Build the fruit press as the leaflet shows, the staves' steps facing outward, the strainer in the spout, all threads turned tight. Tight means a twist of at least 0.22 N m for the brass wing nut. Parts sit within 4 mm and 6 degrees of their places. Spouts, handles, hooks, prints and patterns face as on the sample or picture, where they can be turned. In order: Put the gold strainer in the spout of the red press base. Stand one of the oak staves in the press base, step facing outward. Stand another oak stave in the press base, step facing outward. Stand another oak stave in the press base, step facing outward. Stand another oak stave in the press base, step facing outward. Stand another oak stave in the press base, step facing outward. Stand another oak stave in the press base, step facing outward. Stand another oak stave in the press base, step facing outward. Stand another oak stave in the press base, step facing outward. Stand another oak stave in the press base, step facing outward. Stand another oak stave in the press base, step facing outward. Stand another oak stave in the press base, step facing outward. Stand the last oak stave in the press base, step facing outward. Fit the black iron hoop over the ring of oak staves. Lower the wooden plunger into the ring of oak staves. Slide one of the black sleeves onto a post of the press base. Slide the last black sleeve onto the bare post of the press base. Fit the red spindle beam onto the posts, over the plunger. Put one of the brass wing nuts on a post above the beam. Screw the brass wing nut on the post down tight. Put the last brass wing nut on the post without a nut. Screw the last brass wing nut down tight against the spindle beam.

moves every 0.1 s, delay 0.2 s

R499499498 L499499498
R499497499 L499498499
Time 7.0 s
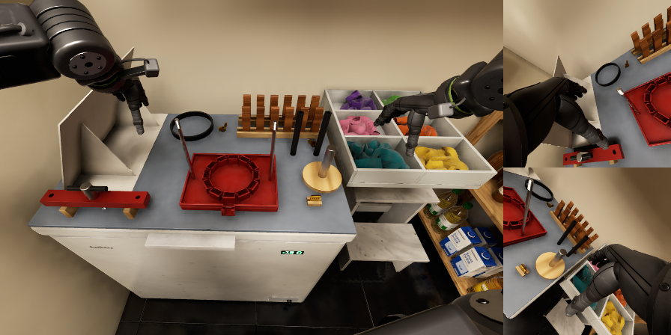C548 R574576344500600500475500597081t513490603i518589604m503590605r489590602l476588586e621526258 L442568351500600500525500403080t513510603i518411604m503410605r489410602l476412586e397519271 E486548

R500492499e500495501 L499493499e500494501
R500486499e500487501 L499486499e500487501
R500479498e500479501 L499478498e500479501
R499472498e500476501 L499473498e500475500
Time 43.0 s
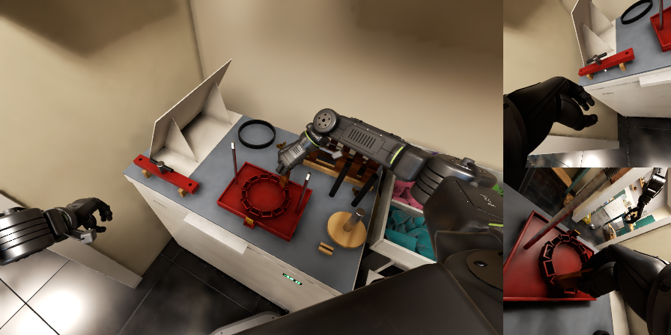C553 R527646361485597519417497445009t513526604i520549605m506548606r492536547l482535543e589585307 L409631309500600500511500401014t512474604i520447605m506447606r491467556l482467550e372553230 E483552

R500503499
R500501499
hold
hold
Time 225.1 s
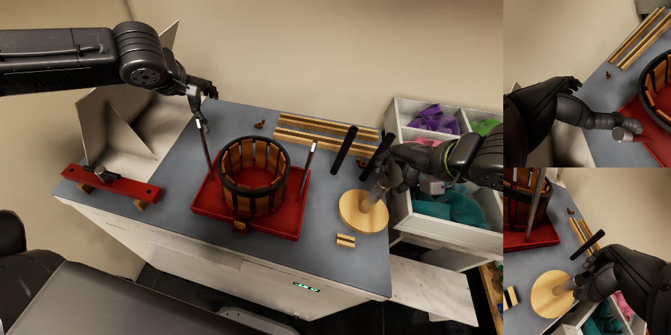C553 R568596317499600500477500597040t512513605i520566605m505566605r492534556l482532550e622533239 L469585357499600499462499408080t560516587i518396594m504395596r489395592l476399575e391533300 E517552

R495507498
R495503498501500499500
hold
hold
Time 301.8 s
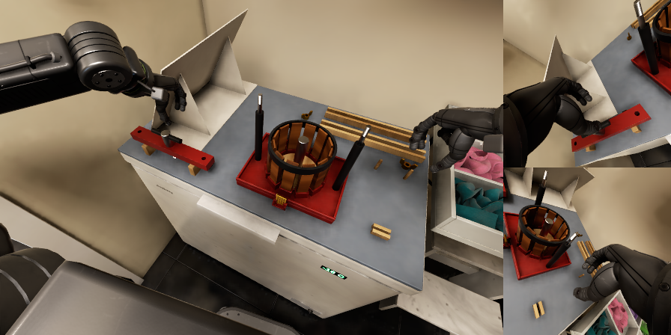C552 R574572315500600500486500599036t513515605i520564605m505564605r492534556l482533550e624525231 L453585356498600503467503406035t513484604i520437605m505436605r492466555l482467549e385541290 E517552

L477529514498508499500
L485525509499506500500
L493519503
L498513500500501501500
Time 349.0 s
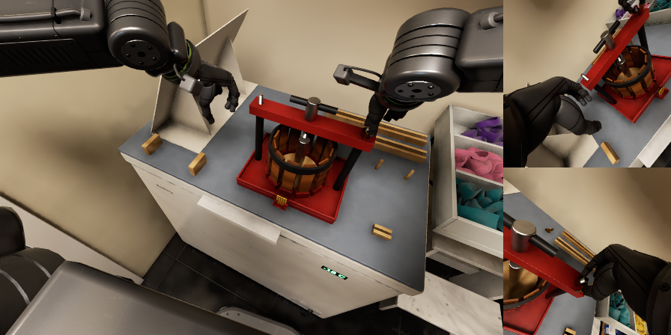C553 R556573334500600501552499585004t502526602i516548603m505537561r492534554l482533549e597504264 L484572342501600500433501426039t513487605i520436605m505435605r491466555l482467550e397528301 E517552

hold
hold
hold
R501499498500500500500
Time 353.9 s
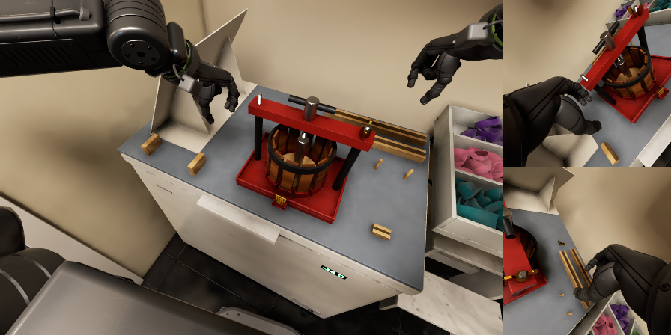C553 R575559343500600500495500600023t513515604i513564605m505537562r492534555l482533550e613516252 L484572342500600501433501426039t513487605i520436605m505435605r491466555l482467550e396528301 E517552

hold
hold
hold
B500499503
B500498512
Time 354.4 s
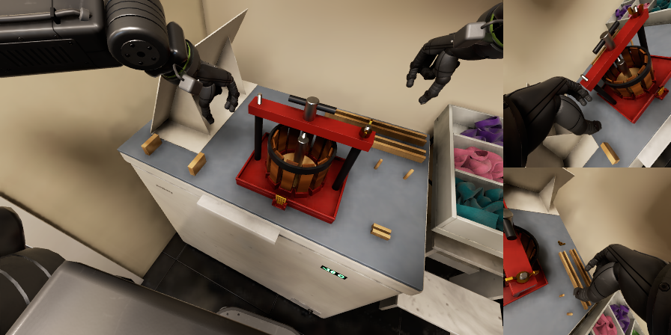C553 R575559343500600500495500600023t513515604i513564605m505537562r492534555l482533550e613515253 L484572342500600501433501426039t513487605i520436605m505435605r491466555l482467550e396528301 E517552

B500496526
B501494539
B501491551
B501490560
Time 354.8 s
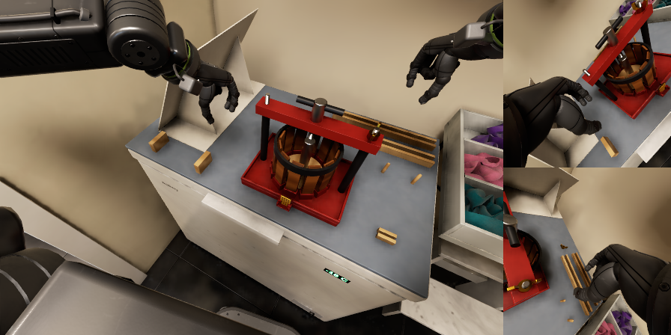C553 R575559343500600500495500600023t513515604i513564605m505537562r492534555l482533550e613515251 L484572342500600501433501426039t513487605i520436605m505435605r491466555l482467550e397528303 E517552

B502489568
B502488573
B502487575
B502487574
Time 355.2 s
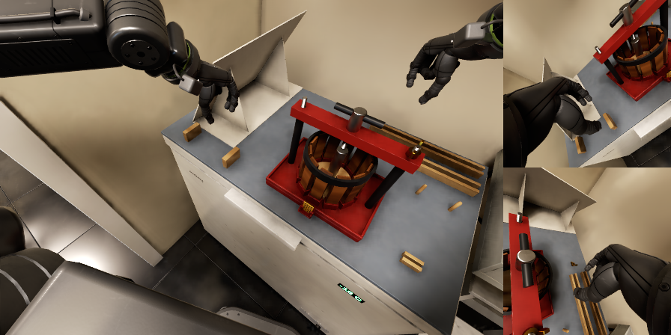C553 R575559343500600500495500600023t513515604i513564605m505537562r492534555l482533550e613515250 L484572342500600501433501426039t513487605i520436605m505435605r491466555l482467550e397528305 E517552

B502488572
B501489567
B501491559
B501492548
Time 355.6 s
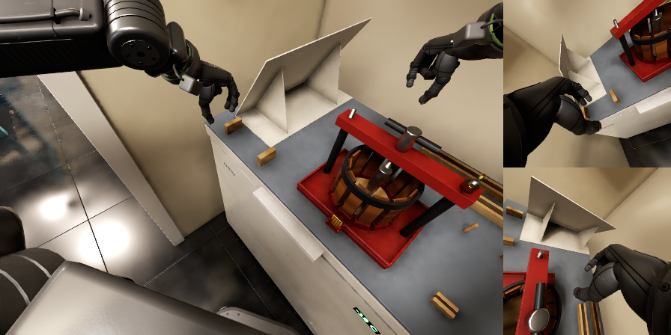C553 R575559343500600500495500600023t513515604i513564605m505537562r492534555l482533550e613515250 L484572342500600501433501426039t513487605i520436605m505435605r491466555l482467550e397528304 E517552

B501494537
B500496524
B500498511
hold
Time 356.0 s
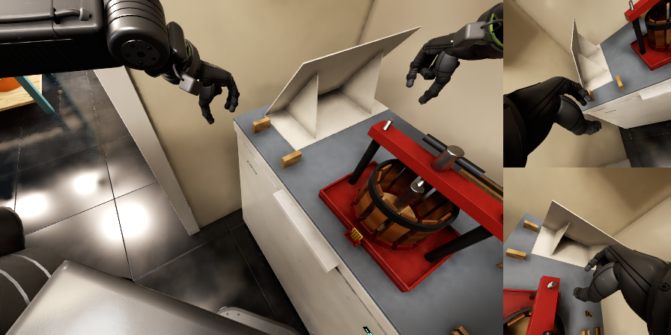C553 R575559343500600500495500600023t513515604i513564605m505537562r492534555l482533550e613515252 L484572342501600501433501426039t513487605i520436605m505435605r491466555l482467550e396528302 E517552

hold
hold
hold
E493498
E471493
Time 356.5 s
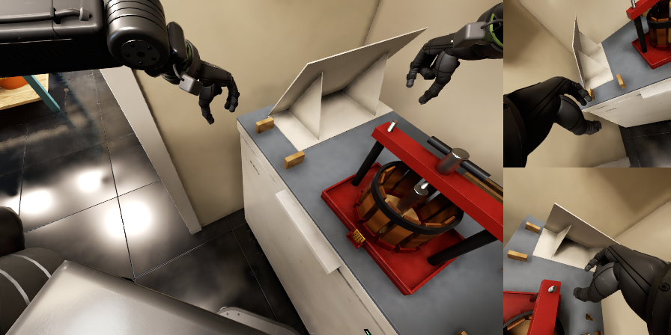C553 R575559343500600500495500600023t513515604i513564605m505537562r492534555l482533550e613515253 L484572342500600501433501426039t513487605i520436605m505435605r491466555l482467550e396528301 E517552

E439485
E409478
E393474
E397475
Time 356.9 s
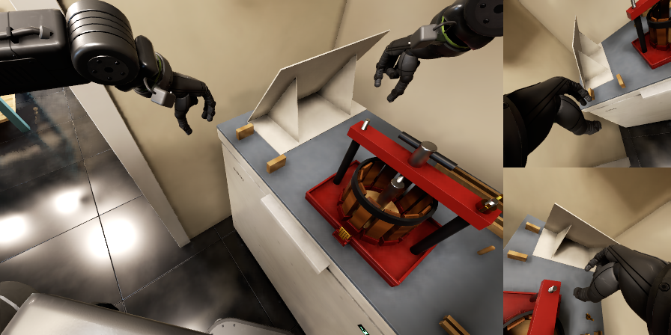C550 R558560352500600500480500598023t513515604i513564605m505537562r492534555l482533550e608516269 L468573338500600501445501417039t513487605i520436605m505435605r491466555l482467550e387529285 E509550

E422481
hold
hold
hold
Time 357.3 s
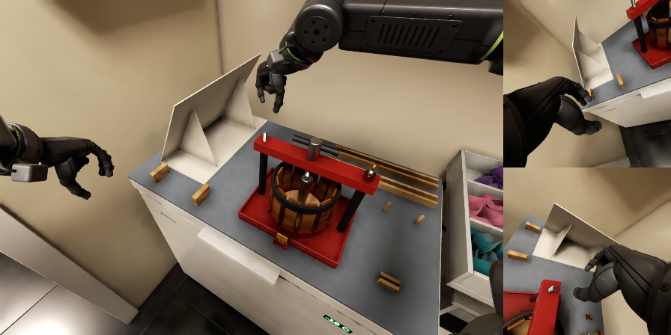C545 R505562364500600500443500582023t513515604i513564605m505537562r492534555l482533550e585518307 L428575315500600501483501402039t513487605i520436605m505435605r491466555l482467550e375531234 E485545

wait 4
Ri500501500
Rt500495501i501506501m500501506
Rt500486501i502512501m499506524
Rt500479499i505520499m499528539
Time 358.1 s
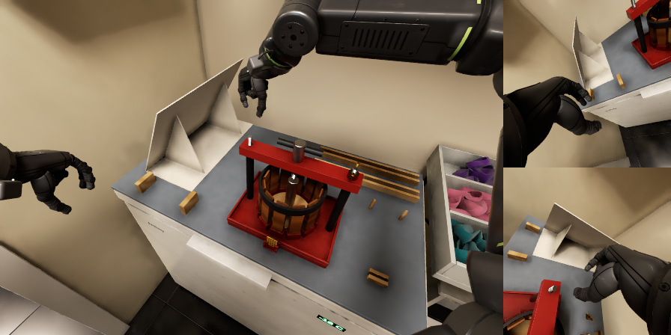C544 R500562364500600500440500580023t513515604i513564605m505537562r492534555l482533550e582518311 L425575312500600501487501401039t513487605i520436605m505435605r491466555l482467550e375531229 E483544

Rt500480498i505516499m500546533
Ri505510499m501543517
Ri503505499m502527503
hold
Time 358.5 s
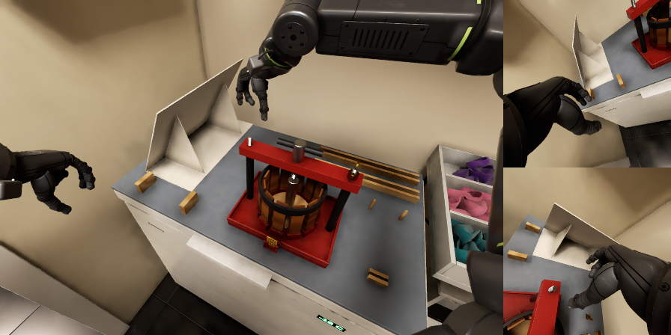C544 R500562364500600500440500580065t513495604i517584605m503562602r492534555l482533550e582518311 L425575312500600501487501401039t513487605i520436605m505435605r491466555l482467550e375531229 E483544

hold
R504504502t500505501i500494501m500494500
R508509506500501500500t500510501i500488501m500488500
R515518513t500514501i500487500m500488500
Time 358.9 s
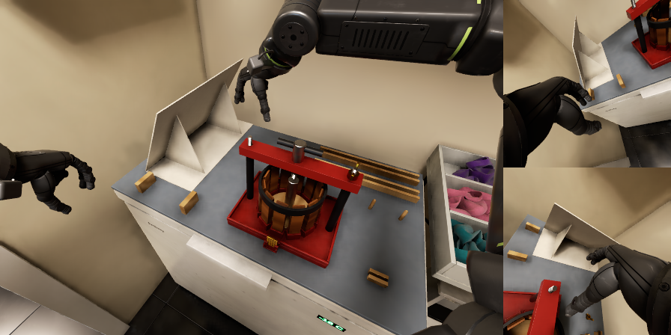C544 R500562364500600500440500580081t513489603i520589604m505589605r492534555l482533550e582518311 L425575312500600501487501401039t513487605i520436605m505435605r491466555l482467550e375531229 E483544

R521526519500502500500t500513500i500490500m500488500
R528534525500503500500t500512500i500489500m500488500
R531540528500503500500t500512500i500488500m500488500
R534542530500503500500t500506500i500498500m500498500e508521504
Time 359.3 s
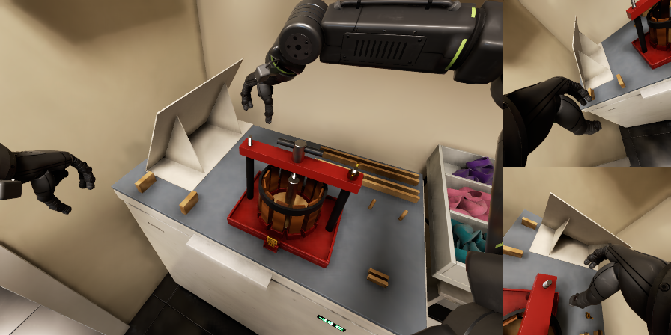C544 R504567368500600500440500580058t513504605i520574605m505575605r492534555l482533550e584522312 L425575312500600501487501401039t513487605i520436605m505435605r491466555l482467550e375531229 E483544

R534543530500503500500t501518497i499493499m500493498r500500498l500500498
R534542530501503500500t500502500i500497500m500497500r499500500l500499500
R533542530501503500500t500506499i500494499m500495499l501500500
R533542530501503500500t499495501i501500500m500500501r500500501l500500501
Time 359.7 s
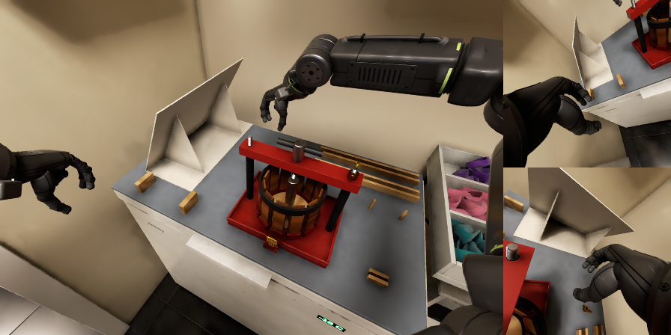C544 R515582379500600499443500582036t513517604i520565605m505565605r492534555l482533550e587529313 L425575312500600501487501401039t513487605i520436605m505435605r491466555l482467550e375531229 E483544

R533543530501503500500i500501500
R533543530501504500500
R533542530e490523510
R532542529500503500500e486526512
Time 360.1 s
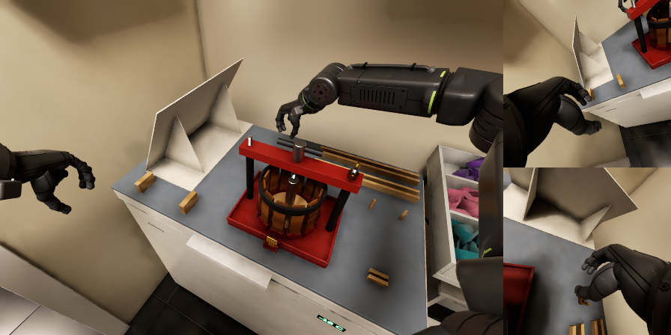C544 R527598390500600500446500584032t512518604i520562605m505562605r492534555l482533550e588538315 L425575312500600501487501401039t513487605i520436605m505435605r491466555l482467550e375531229 E483544

R530541528501503500500
R524538523501503499500
R518533517
R510524510501501500500
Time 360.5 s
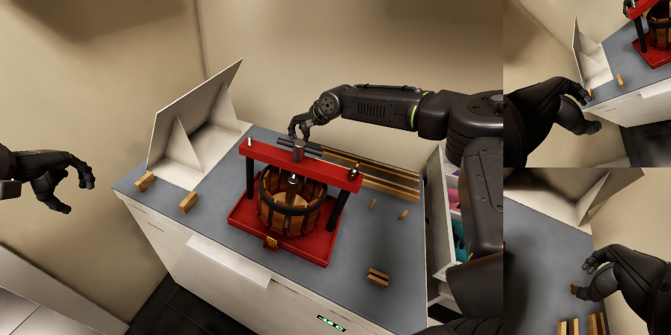C544 R538613401500600499449500586033t512516604i520562605m505562605r492534555l482533550e584547318 L425574312500600501487501401039t513487605i520436605m505435605r491466555l482467550e375531229 E483544

R505517504
hold
R500503499
hold
